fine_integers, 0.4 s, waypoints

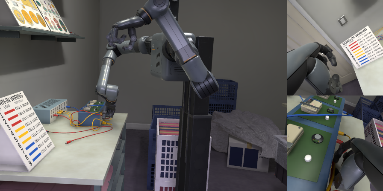R 373 -277 853, 32 3 -95, -38 -91 -15, 4, tips 17 32 108, 25 61 109, 6 44 72, -13 41 65. L 393 440 1298, 20 -2 -98, -97 11 -20, 10, tips 18 -28 107, 26 -65 109, 6 -44 75, -13 -40 67. Base. Camera 553 1566 1307, -22 -96 -16, -97 22 4
37283,-27746,85309,-29468,6250,-4751,388,1734,3228,10753,2525,6139,10929,560,4393,7225,-1324,4136,6509,39304,44011,129756,-19971,22386,-2265,1012,1756,-2768,10735,2559,-6475,10872,560,-4385,7458,-1306,-3974,6686,0,0,0

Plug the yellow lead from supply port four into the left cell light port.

37164,-27760,86186,-29482,6307,-4716,991,1704,2786,10734,2533,6651,10810,560,4359,7431,-1329,4060,6644,39244,44034,129764,-19822,22541,-2270,998,1728,-2806,10671,2596,-6467,10862,560,-4401,7523,-1341,-4046,6638,8,0,-8
